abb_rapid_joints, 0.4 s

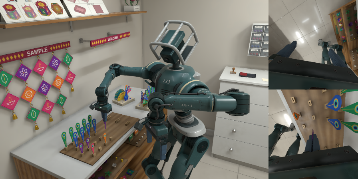R joints 91 46 -102 105 -91 82 22, 440 -203 911, -4 -3 -100, 60 -80 0, 1. L joints -7 109 17 111 111 -91 25, 362 408 1081, 0 0 -100, 0 -100 0, 110. Torso joints 397. Base. Camera 688 1059 1632, -32 -87 -37, -93 36 -3
T_ROB_R: MoveAbsJ [91.5,46.3,-101.6,105.1,-90.9,82.1,21.7], vmax, fine, tool0;
T_ROB_R: g_MoveTo 1.4;
T_ROB_L: MoveAbsJ [-7.4,109.0,16.9,111.1,110.8,-91.2,25.4], vmax, fine, tool0;
T_ROB_L: g_MoveTo 110.0;
Set_torso [397.5];
Set_base [0.0,0.0,0.0];

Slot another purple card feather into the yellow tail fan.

T_ROB_R: MoveAbsJ [93.2,66.8,-102.6,117.7,-93.0,83.0,15.7], vmax, fine, tool0;
T_ROB_R: g_MoveTo 0.4;
Set_base [-0.1,0.0,0.0];
